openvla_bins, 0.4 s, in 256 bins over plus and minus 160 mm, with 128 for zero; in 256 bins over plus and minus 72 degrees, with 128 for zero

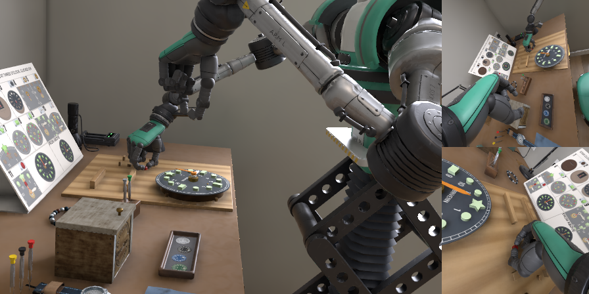R -212 65 1304, -11 96 25, -65 12 -75, 1, tips 18 34 105, 18 57 107, 7 44 71, -10 40 63, -21 40 57. L -50 -65 790, -9 96 26, 59 26 -77, 17, tips 15 -24 124, 15 -69 126, 7 -43 74, -10 -40 66, -21 -39 60. Base. Camera 1206, 10 -96 -26

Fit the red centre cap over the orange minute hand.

172 107 86 130 114 124 0 128 127 129 128 130 130 128 128 125 128 128 125 128 128 127 128 128 128 128 128 128 47 128 128 128 128 128 128 128 128 128 128 128 128 128 128 128 128 128 128
